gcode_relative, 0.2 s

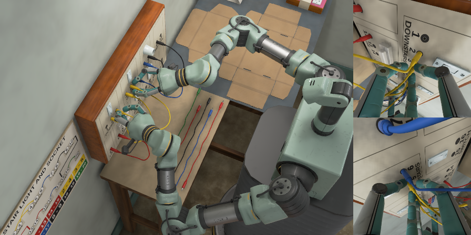R 632 41 349, 84 40 -36, -54 62 -57, 23, tips 0 -21 147, 16 9 147, -16 9 146. L 631 152 350, 85 -36 -38, 53 59 61, 15, tips 0 13 144, 15 -10 146, -12 -8 145. Base. Camera 155 766 1660, 20 -45 -87, -91 -41 0

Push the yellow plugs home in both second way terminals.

T1 G91 G1 X-8.3 Y0.0 Z0.0 A0.0 B0.0 C0.0 S21.9
T1 M100 (thumb) 0.0 1.2 0.4
T2 G91 G1 X-8.7 Y-0.6 Z0.2 A0.0 B0.0 C0.0 S13.8
